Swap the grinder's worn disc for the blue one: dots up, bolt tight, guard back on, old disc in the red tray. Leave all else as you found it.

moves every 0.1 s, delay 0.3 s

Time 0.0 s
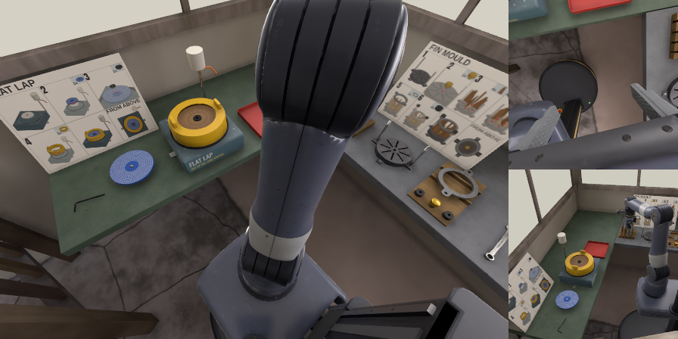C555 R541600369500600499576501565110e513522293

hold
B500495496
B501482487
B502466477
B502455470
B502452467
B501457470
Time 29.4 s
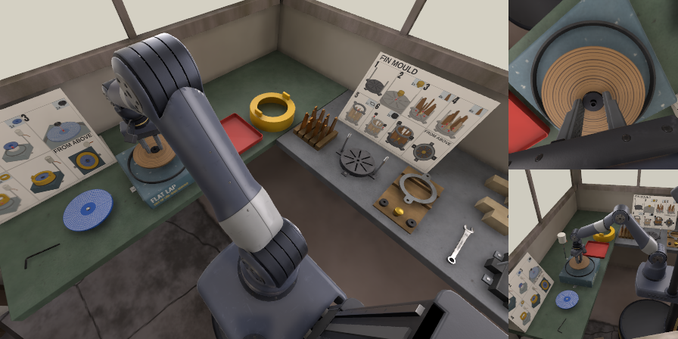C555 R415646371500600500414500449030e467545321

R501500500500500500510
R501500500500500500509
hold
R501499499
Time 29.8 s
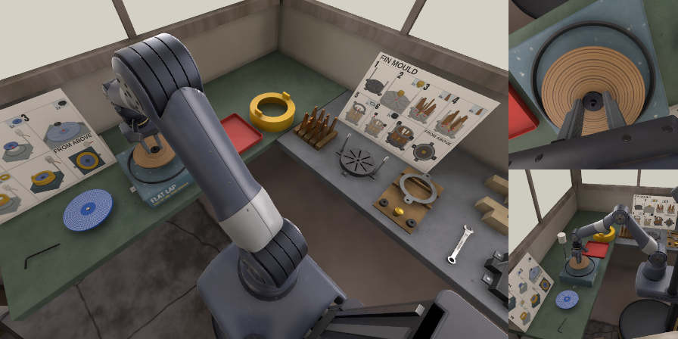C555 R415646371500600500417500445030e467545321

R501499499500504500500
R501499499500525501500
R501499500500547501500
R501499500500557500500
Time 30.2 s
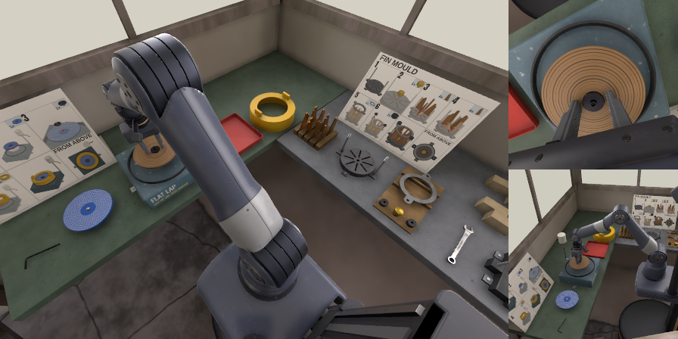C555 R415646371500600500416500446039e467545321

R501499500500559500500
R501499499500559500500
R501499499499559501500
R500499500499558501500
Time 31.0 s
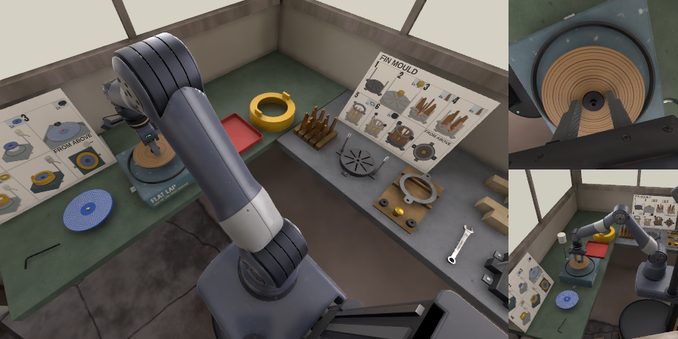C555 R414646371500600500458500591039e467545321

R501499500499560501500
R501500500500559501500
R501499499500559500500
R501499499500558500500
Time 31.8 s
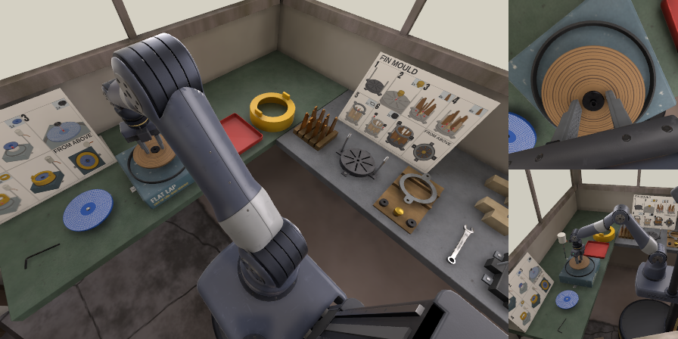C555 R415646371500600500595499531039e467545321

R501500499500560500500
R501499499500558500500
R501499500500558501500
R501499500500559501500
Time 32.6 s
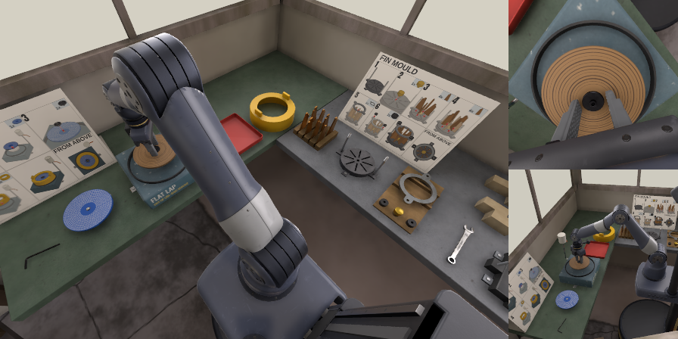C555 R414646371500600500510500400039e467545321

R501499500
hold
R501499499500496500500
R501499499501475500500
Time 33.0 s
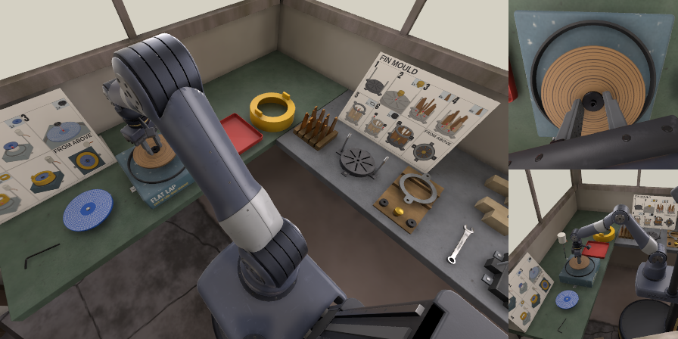C555 R415646371500600499448500415031e467545321

R501499499501452500500
R501499499501443500500
R501499499501442500500
R501499499501441500500
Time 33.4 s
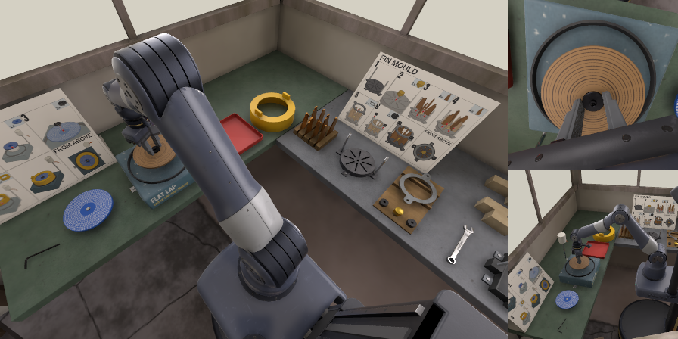C555 R415646371500600500483500401030e467545321

R501499499501441500500
R501499499501441500500
R501498499501440500500
R501498499501440500500
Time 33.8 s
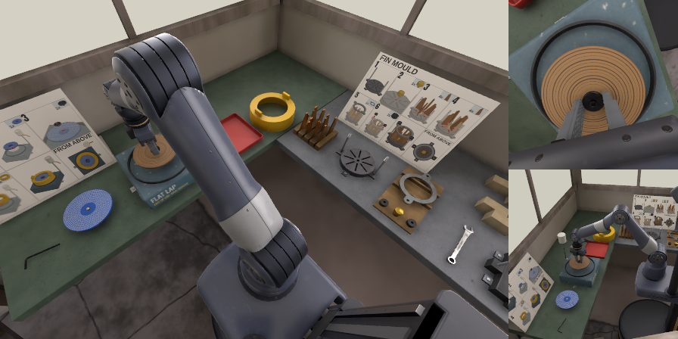C555 R415646371500600499557500418030e467545321

R501498499501441500500
R501498499500442500500
R501499499500441500500
R501499499500441500500
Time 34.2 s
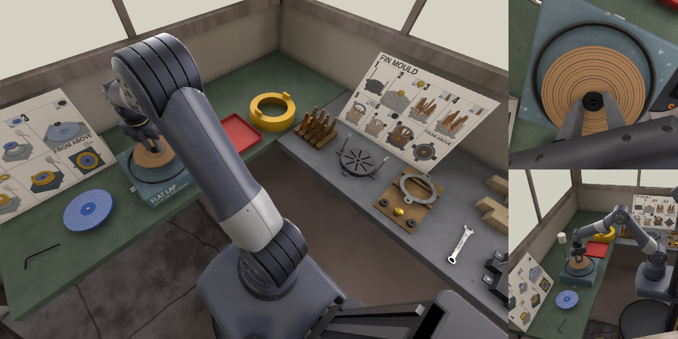C555 R415646371500600500600500505030e467545321

R501499499500441500500
R501498499500441499500
R501498499501441499500
R501499499501441500500
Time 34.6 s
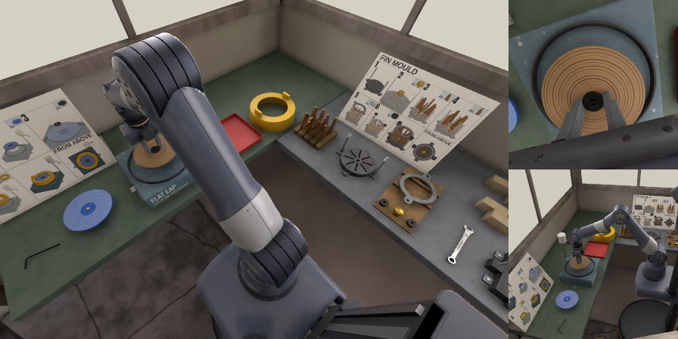C555 R415646371500600500558500581030e467545321

R501499499501441500500
R501499499501441500500
R501499499501441500500
R501499499501441500500
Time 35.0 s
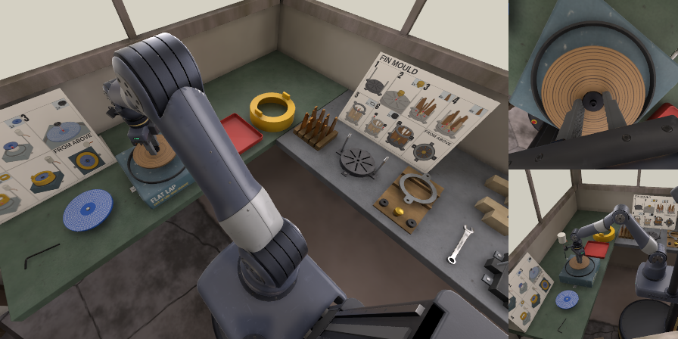C555 R415646371500600499473500596030e467545321

R501499499501442500500
R501499499501441500500
R501499499501441500500
R501499499501441500500
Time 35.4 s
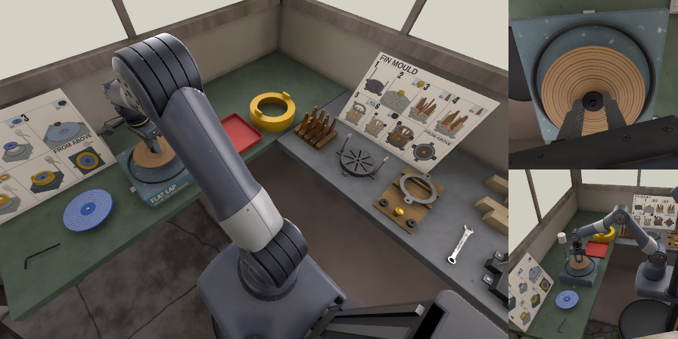C555 R415646371500600499408501539030e467545321

R501499499500445500500
R501499499500466500500
R501499499500489500500
hold
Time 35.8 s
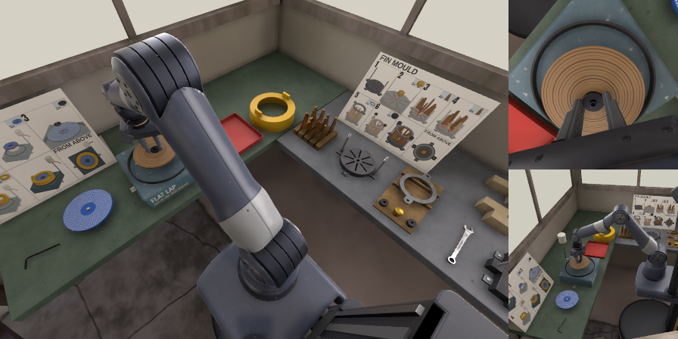C555 R415646371500600500407500463030e467545321

hold
R501499499500500500510
R501499499500500500509
hold
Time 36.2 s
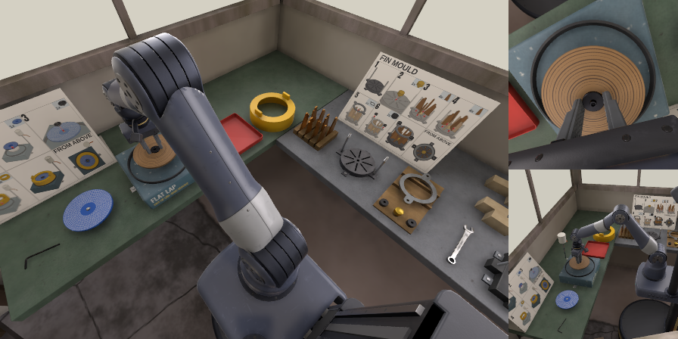C555 R415646371500600500416500445030e467545321

R501499500
R501499500500504500500
R501499500500525500500
R501499500500547501500
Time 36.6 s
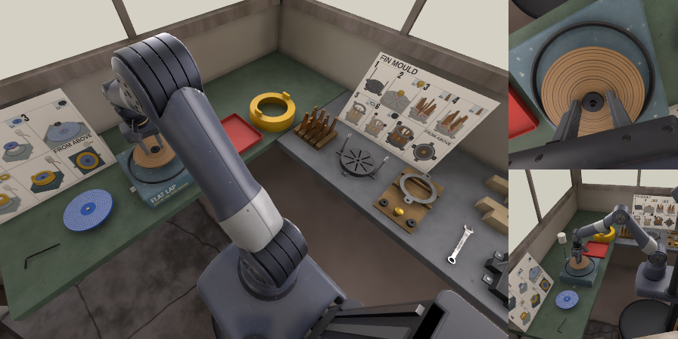C555 R414646371500600500416500445039e467545321

R501499500499557501500
R501499500499559500500
R501500500500558500500
R501500499500559500500
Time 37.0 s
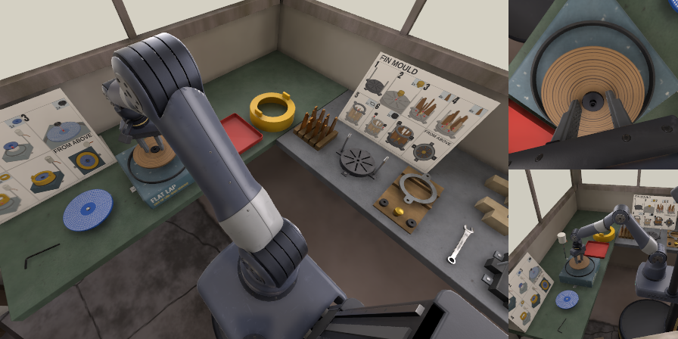C555 R415646371500600500400500490039e467544321

R501499499500560501500
R501499500500558501500
R501499500499559500500
R501499500499559500500
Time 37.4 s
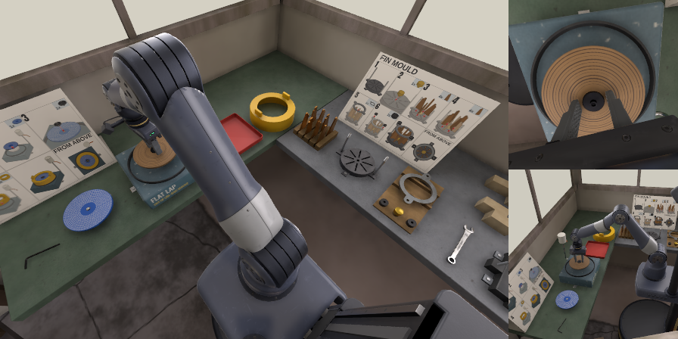C555 R414646371500600500439500579039e467544321

R501499499500559500500
R501499499500559500500
R501499500500559501500
R501499500500560501500
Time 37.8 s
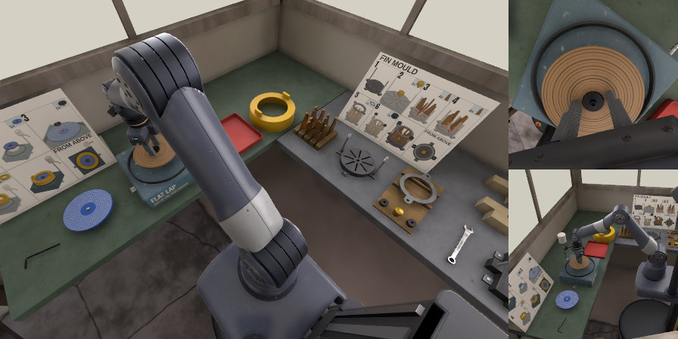C555 R415646371500600500512500599039e467545321

R501499499499559501500
R501500499499559501500
R501500500500559500500
R501499500500559500500
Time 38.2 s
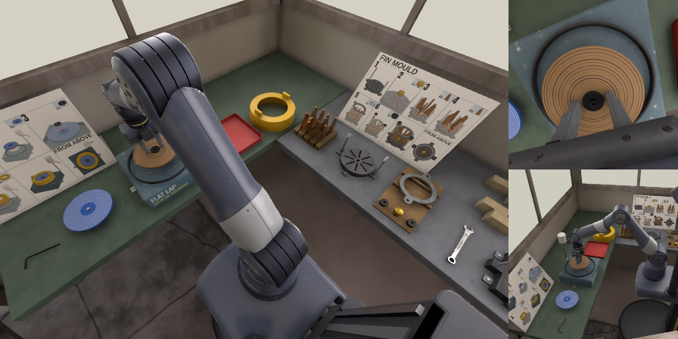C555 R414646371500600500590500543039e467544321

R501499500500560501500
R501499500499559501500
R501499499499559500500
R501499499500559500500
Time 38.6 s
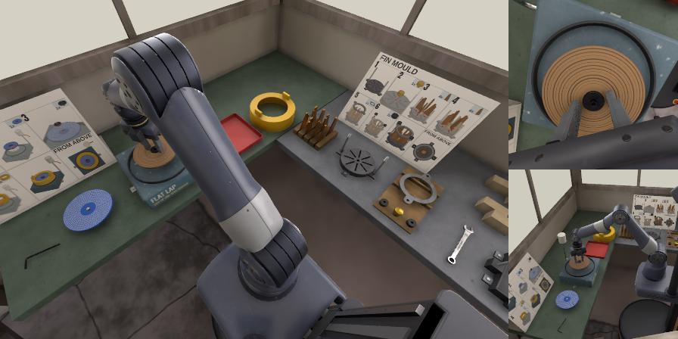C555 R415646371500600500589500455039e467545321

R501499499500559500500
R501499500500558501500
R501500500500559501500
R501499500500555500461
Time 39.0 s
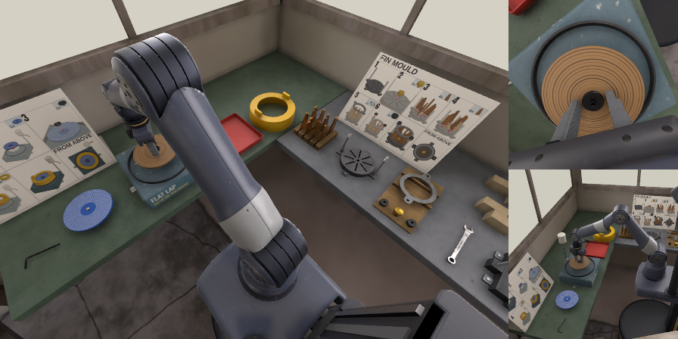C555 R415646371500600500532500405039e467545321

R501499500500534500500
hold
R501500499500502500500
R501500499500496500500
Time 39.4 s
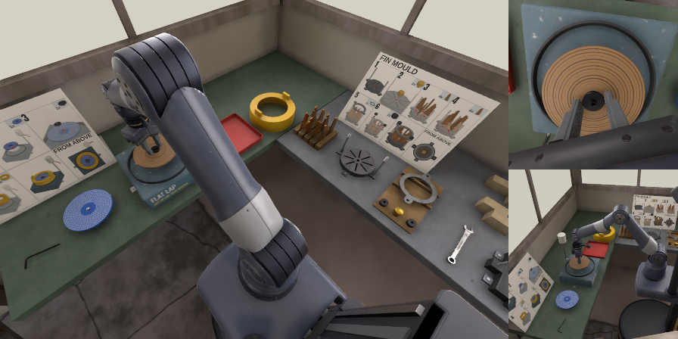C555 R414646371500600500450500414031e467545321

R501500499500475500500
R501500499500453500500
R501500499500443500500
R501500499500441500500
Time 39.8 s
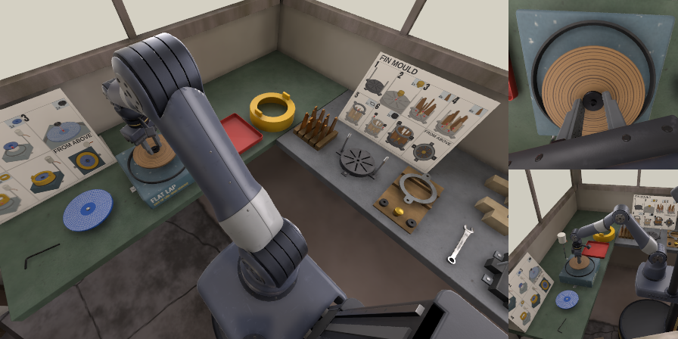C555 R414646371500600500455500411030e467545321

R501500499501441500500
R501500499501441500500
R501499499501441500500
R501499499501442500500
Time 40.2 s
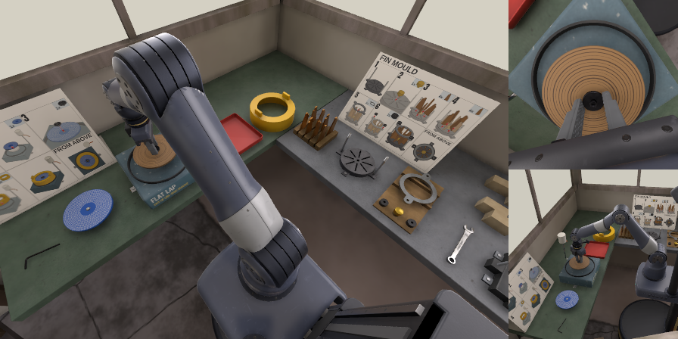C555 R414646371500600500548500412030e467545321

R501499499500441500500
R501499499500440500500
R501499499501442500500
R501499499501441500500
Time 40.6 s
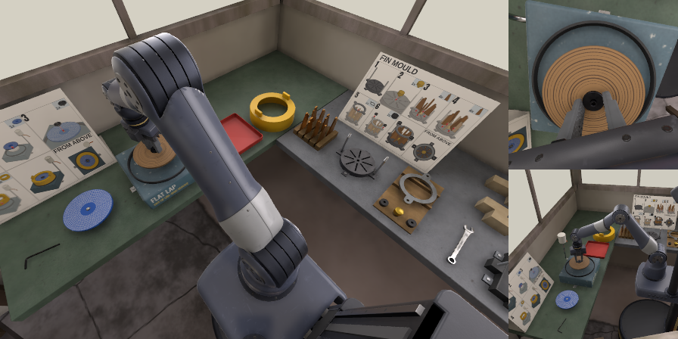C555 R414646371500600500599500483030e467544321

R501499499500441499500
R501499500500441499500
R501499500501441499500
R501499500501441500500
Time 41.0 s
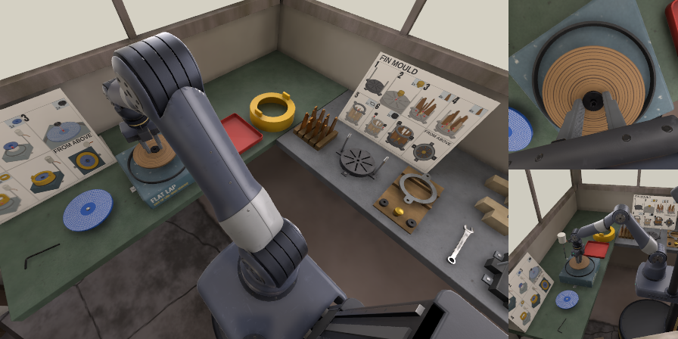C555 R414645371500600500575500566030e467544321

R501499500501441500500
R501500500501441500500
R501499500501440500500
R501499500501441500500
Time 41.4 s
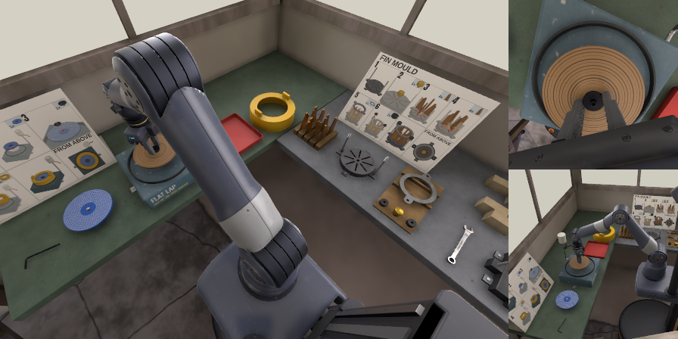C555 R414645371500600499495501600030e467545321

R501499500501441500500
R501499499501441500500
R501499499501442501500
R501499499501441501500
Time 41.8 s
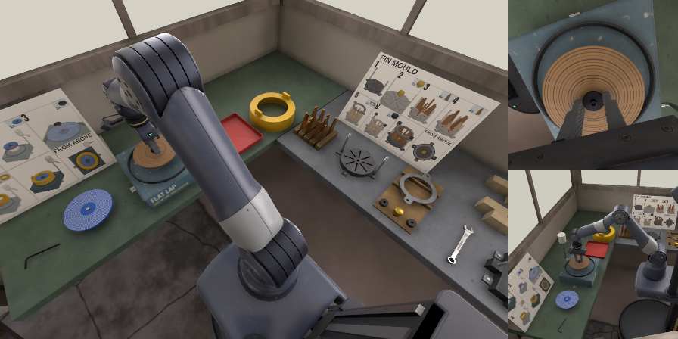C555 R415645371500600499425501567030e467545321

R501499499501440501500
R501500499500445500500
R501500499500466500500
hold
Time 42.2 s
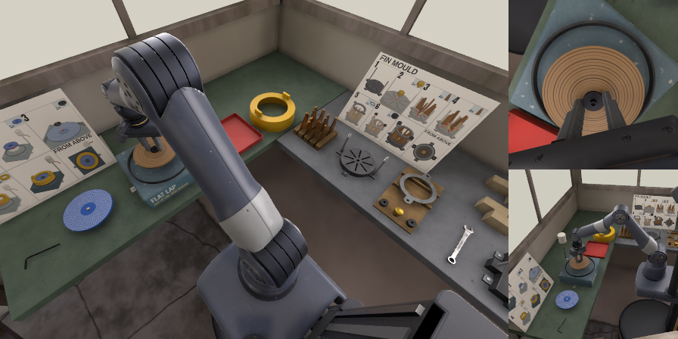C555 R415645371500600500404500472030e467544321

hold
hold
R501500499500500500510
hold
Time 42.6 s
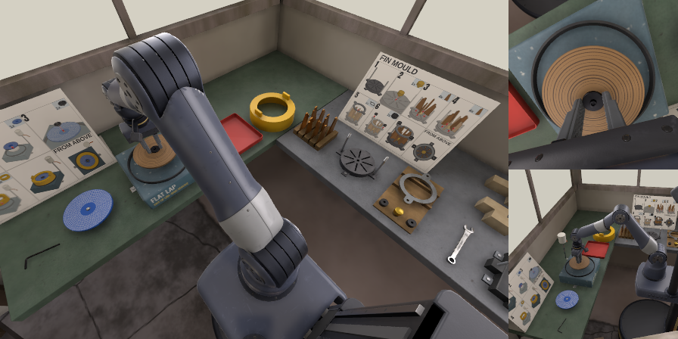C555 R414645371500600500417500445029e467544321

hold
hold
R501499500500513500500
R501499500499537501500
R501499500499553501500
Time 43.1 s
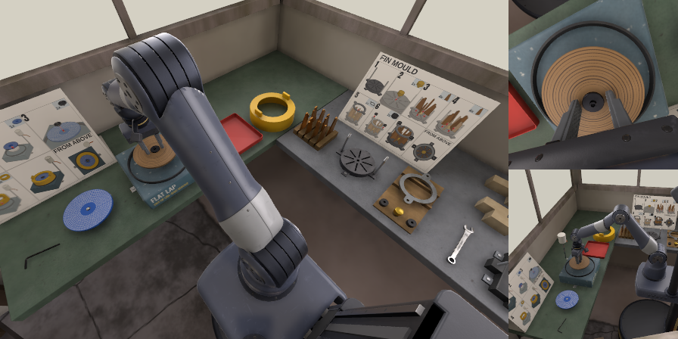C555 R415646371500600500417500445039e467544321

R501499500500558500500
R501499500500559500500
R501499500500559500500
R501499500500559500500
